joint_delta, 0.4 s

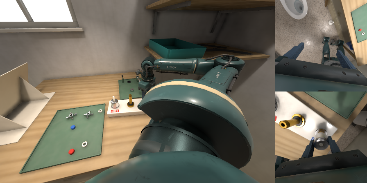R joints 81 114 -86 124 -89 86 18, 242 -488 928, -1 0 -100, -14 -99 0, 45. L joints -6 124 38 118 -46 96 -136, 307 281 1163, 0 0 -100, 0 -100 0, 110. Torso joints 368. Base. Head -61 38. Camera 72 -75 1308, 39 -69 -61, -87 -49 0

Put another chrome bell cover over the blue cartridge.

R499494456498474462504490 L501501501498501502499500 T499
